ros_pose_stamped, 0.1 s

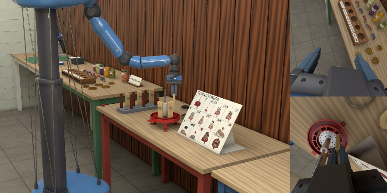R 332 -675 978, -1 0 -100, 52 -85 -1, 11. L 460 512 1196, 53 41 -74, 61 -79 0, 94. Base. Camera -2069 -2100 1673, 80 55 -25, 57 -82 0
right_pose: {position: {x: 0.3316, y: -0.6749, z: 0.9784}, orientation: {x: -0.962, y: -0.271, z: 0.002, w: 0.003}}
right_gripper: {position: 0.0108}
left_pose: {position: {x: 0.4597, y: 0.5116, z: 1.1960}, orientation: {x: -0.883, y: -0.303, z: -0.338, w: 0.117}}
left_gripper: {position: 0.0940}
base: {forward: 0.0000, left: 0.0000, turn_left: 0.000}

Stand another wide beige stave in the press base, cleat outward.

right_pose: {position: {x: 0.3230, y: -0.6870, z: 0.9689}, orientation: {x: -0.958, y: -0.288, z: 0.001, w: -0.001}}
right_gripper: {position: 0.0000}
left_pose: {position: {x: 0.4601, y: 0.5122, z: 1.1956}, orientation: {x: -0.883, y: -0.303, z: -0.338, w: 0.117}}
base: {forward: 0.0001, left: 0.0001, turn_left: 0.000}
